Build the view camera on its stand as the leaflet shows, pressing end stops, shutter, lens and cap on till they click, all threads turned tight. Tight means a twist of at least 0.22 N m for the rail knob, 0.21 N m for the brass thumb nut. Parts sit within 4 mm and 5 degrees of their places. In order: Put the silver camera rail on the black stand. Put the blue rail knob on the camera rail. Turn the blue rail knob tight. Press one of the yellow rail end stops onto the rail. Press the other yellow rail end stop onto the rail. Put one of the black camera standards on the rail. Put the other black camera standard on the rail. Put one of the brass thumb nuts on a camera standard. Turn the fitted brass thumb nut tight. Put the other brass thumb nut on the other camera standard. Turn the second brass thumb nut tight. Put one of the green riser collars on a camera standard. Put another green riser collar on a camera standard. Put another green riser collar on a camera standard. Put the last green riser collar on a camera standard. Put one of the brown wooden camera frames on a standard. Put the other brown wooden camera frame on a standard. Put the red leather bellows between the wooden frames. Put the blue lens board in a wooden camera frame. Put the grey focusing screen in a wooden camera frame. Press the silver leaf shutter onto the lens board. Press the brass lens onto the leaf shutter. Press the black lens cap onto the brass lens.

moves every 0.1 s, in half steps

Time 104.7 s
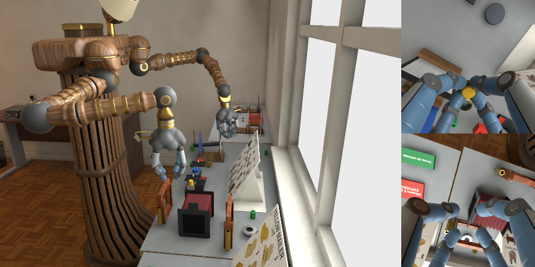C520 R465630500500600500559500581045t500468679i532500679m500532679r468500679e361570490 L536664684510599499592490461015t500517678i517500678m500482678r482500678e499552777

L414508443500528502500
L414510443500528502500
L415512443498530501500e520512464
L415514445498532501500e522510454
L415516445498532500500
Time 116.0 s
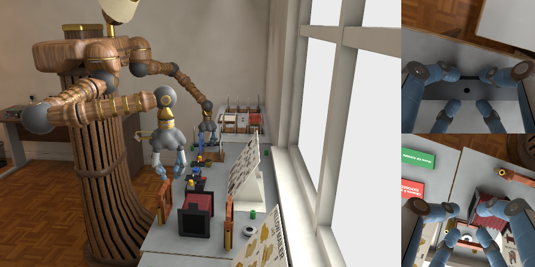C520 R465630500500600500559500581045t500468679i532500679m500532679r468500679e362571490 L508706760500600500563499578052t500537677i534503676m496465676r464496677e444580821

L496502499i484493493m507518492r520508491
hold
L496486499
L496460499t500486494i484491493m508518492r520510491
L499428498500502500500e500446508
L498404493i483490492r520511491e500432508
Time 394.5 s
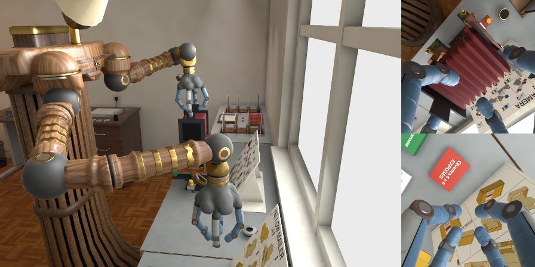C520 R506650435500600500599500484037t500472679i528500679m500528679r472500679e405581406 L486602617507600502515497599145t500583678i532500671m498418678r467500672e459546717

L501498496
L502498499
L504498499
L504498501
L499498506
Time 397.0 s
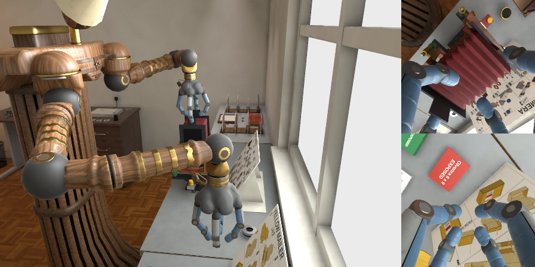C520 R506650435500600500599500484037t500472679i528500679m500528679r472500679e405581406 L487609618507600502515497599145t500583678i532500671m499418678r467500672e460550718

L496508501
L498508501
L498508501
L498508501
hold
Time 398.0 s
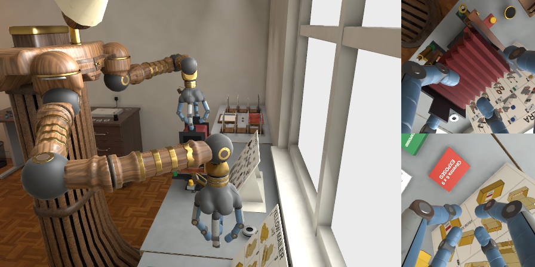C520 R506650435500600500599500484037t500472679i528500679m500528679r472500679e405581406 L487620618506600502515497599145t500583678i532500671m500418678r467500672e460556718

L499572504e501546502
Re506498501 L498562501e502540500
Re506498501 L496550501e502530500
L496536501
L498524501t500474499m499538496
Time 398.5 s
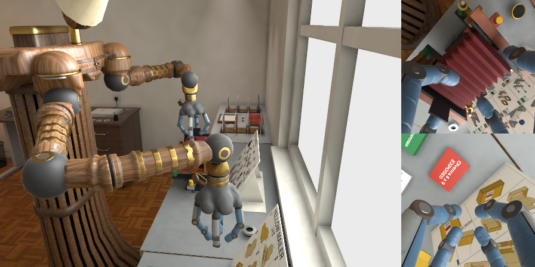C520 R506650435500600500599500484037t500472679i528500679m500528679r472500679e405581406 L487635618506600501516498599145t500583678i532500671m500418678r467500672e460565719

L498512501500502500500t500491500m500513500
Lt500501500m500499500
Lt500501500i502500500m501499500r498500500
Lt500502500i503500500m501499500r497500500
Lt500502500i504500500m501499500r497500500
Lt500504500i509500502m500496500r491500502
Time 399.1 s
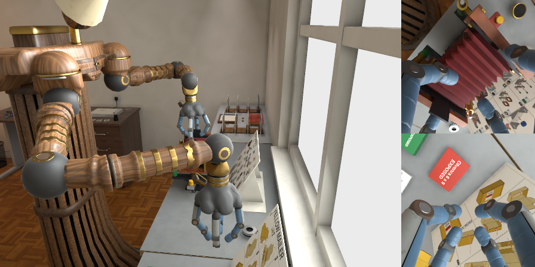C520 R506650435500600500599500484037t500472679i528500679m500528679r472500679e405581406 L487636618506600501516498599151t500586678i535500671m500415678r464500672e460567719

Lt500510500i525500505m500491500r475500505
Lt500507500i533500506m500492501r467500506
Lt500502501i533500505m500496501r466500505
Lt500497500i527500502m500501500r475500502
Lt500495501m500504501r485500501
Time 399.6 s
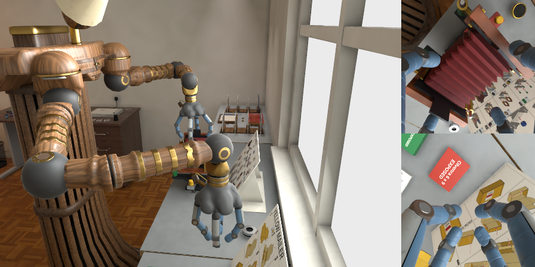C520 R506650435500600500599500484037t500472679i528500679m500528679r472500679e405581406 L487636618506600501516498599166t500593679i574500679m500407678r425500679e460567719

Lt500497500i510500500m500503500r492500500
Lt500504500i510500500m500496500r490500500
Lt500508500i511500500m500492500r488500500
Lt500506500i509500500m500494500
Lt500501500m500499500
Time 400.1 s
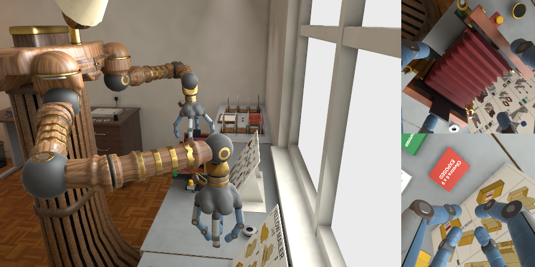C520 R506650435500600500599500484037t500472679i528500679m500528679r472500679e405581406 L487636618506600501516498599174t500597679i591500679m500404679r409500679e460567719

Lt500497500m500503500
Lt500496500m500503500
hold
Lt500499500
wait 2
L498486501t500495500i494500500m500506500r505500500
L498474501t500490500i489500500m500511500r511500500
L500468502500498500500t500489500i488500500m500512500r511500500
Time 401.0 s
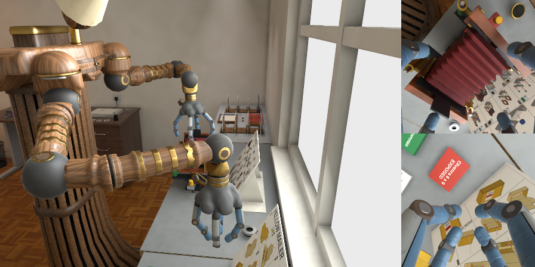C520 R506650435500600500599500484037t500472679i528500679m500528679r472500679e405581406 L487634618506600501516498599157t500588679i587500679m500412679r412500679e460565719

L499468504t500492500i488500500m500512500r511500500
L498472508498496500500t500495500i488500500m500512500r512500500
L498476516498492500500t500496500i488500500m500512500r512500500
L500480525500490500500t500494500i488500500m500512500r512500500
L500482531500490502500t500492500i488500500m500512500r512500500
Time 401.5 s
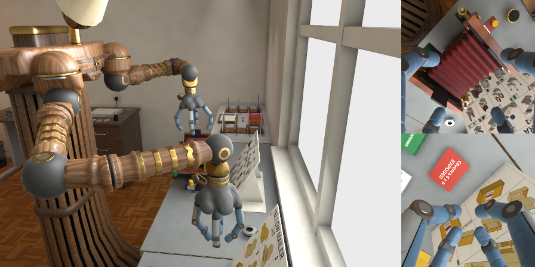C520 R506650435500600500599500484037t500472679i528500679m500528679r472500679e405581406 L487626621506600501511498599128t500578679i569500679m500430679r430500679e457561721

L502484542500488502500t500491500i488500500m500512500r512500500e464490526
L504486550500486500500t500490500i488500500m500512500r512500500e455488532
L502488556500486500500t500488500i488500500m500512500r512500500
L502492556500486502500t500488500i488500500m500512500r512500500
L503494559500486502500t500488500i488500500m500512500r513500500
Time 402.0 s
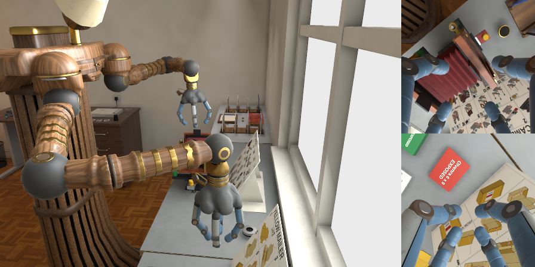C520 R506650435500600500599500484037t500472679i528500679m500528679r472500679e405581406 L488623634505600501498499600094t500561679i551500679m500448679r447500679e444560729

L503496559500486500500t500488500i488500500m500512500r513500500
L502496558500486500500t500488500i488500500m500512500r513500500
L502498558500488500500t500488500i488500500m500512500r513500500e451498521
L503500559500488500500t500488500i488500500m500512500r513500500
L503500559500488502500t500488500i487500500m500512500r513500500
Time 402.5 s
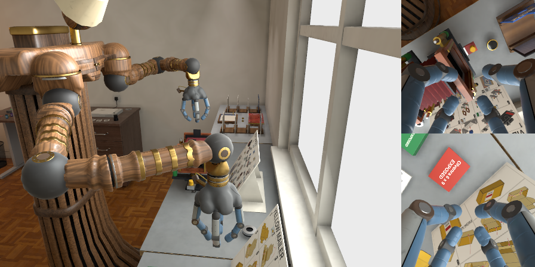C520 R506650435500600500599500484037t500472679i528500679m500528679r472500679e405581406 L490623650504600501486500599057t500542679i534500679m500465679r466500680e428561736

L502502556500488502500t500487500i494500500m500506500r507500500
L502502556500488500500t500487500i495500500m500506500r505500500
L502504556500488500500t500497498i494500497m500506497r507500497
L502504558500486500500t500491495i482500492m500519492r517500492e460500510
L503506559502486500500t500498499i498500499m500502499r502500499
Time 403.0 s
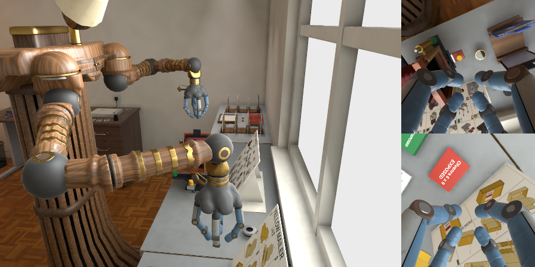C520 R506650435500600500599500484037t500472679i528500679m500528679r472500679e405581406 L491624666503600500474501597029t500527677i521500677m500478676r480500677e415563740

L502506556502488500500t500490497i490500495m500509495r509500495
L502508556500488500500t500485493i484500490m500516490r517500489
L504510557500488500500t500482490i476500484m500523485r524500484
L502512556500488500500t500507504i510500505m500491505r490500505e474502504
L502514556502488500500t500511507i516499508m500486508r484499508
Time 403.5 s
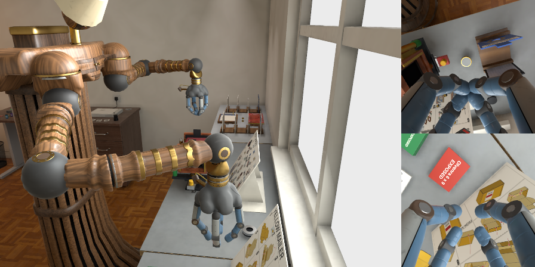C520 R506650435500600500599500484037t500472679i528500679m500528679r472500679e405581406 L492627682502600500463501593007t500515673i510501671m500489671r491501671e405565742

L503514554502486500500i515499508
L501516552500486500500
L501520552500488500500
L503524552500488500500
L502528548500488500500e487510501
